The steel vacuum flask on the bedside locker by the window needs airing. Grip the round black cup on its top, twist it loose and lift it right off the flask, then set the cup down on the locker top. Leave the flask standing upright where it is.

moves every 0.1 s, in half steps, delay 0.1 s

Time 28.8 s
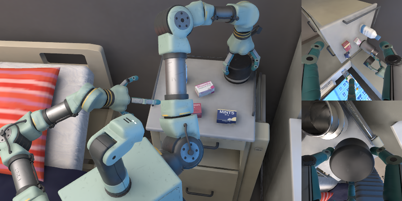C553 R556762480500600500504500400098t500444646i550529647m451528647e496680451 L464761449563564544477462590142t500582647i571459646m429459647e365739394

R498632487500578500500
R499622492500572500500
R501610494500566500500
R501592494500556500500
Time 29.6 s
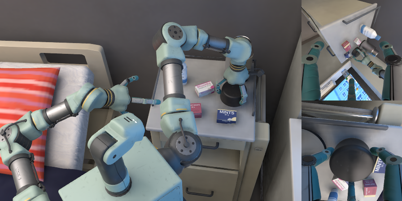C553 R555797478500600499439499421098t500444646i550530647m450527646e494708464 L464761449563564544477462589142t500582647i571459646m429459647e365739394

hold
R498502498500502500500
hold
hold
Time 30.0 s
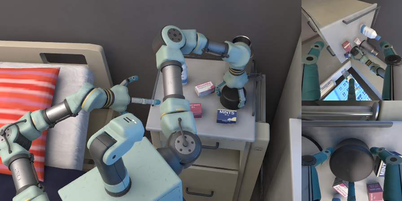C553 R555799478501600500436501423098t500444646i550530647m450527646e493709465 L464761449563564544477462589142t500582647i571459646m429459647e365739394

hold
R500498498500500500500
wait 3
Rt500520498i473485497m527484496
Rt500505500i493496500m507496500
Rt500499500i501500500m499500500
Rt500498500i502501500m498501500
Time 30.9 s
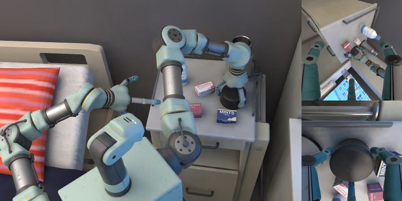C553 R555799478501600500436501424101t500442646i551531646m449528646e493709465 L464761449563564544477462589142t500582647i571459646m429459647e365739394

Rt500497500i502501500m498501500
Rt500494500i504502500m496502500
Rt500495500i504502500m497503500
Rt500498500i502500500m499502500
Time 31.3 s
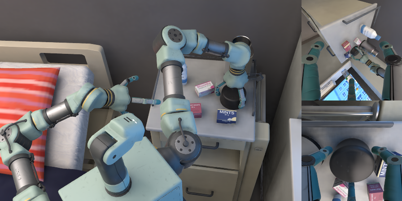C553 R555800478501600500436501423111t500437646i555533646m445531646e493710465 L464761449563564544477462590142t500582647i571459646m429459647e365739394

Ri500499500
hold
R499488496t500496500i502501500m497502500
R499466496i503501500
R499436496
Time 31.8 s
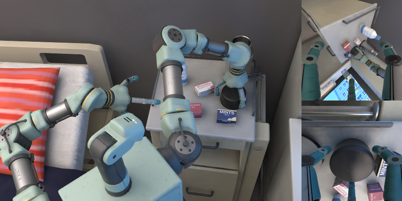C553 R555798478501600500436501423115t500434646i557533647m443533646e493709465 L464761449563564544477462590142t500582647i571459646m429459647e365739394

R498402498
R498378498
R499364496
R499358496
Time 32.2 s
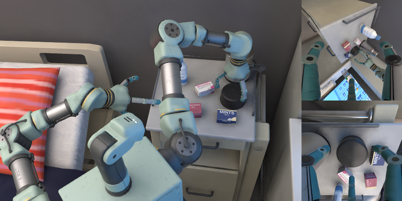C553 R555781478501600501436501423117t500433646i558533647m442533646e491697461 L464761449563564544477462590142t500582647i571459646m429459647e365739394

R501358496
R500364498
R501382496
R501408496
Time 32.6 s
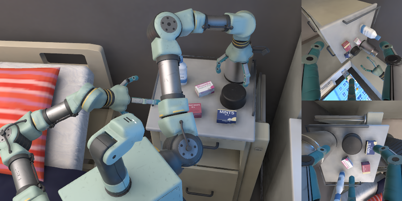C553 R555759478501600501436501423117t500433646i558533647m442533646e490684454 L464761449563564544477462589142t500582647i571459646m429459647e365739394

R501446496
R498474498
hold
hold
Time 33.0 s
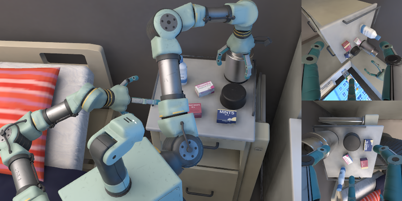C553 R555752478501600500436501423117t500433646i558533647m442533646e491681452 L464761449563564544477462590142t500582647i571459646m429459647e365739394

hold
hold
hold
R501496496
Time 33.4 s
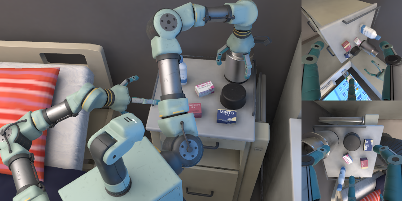C553 R555752478501600500436501423117t500433646i558533647m442533646e491681452 L464761449563564544477462590142t500582647i571459646m429459647e365739394

hold
hold
hold
hold
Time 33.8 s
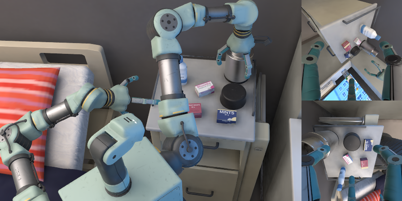C553 R555752478501600500436501423117t500433646i558533647m442533646e491681452 L464761449563564544477462590142t500582647i571459646m429459647e365739394

done
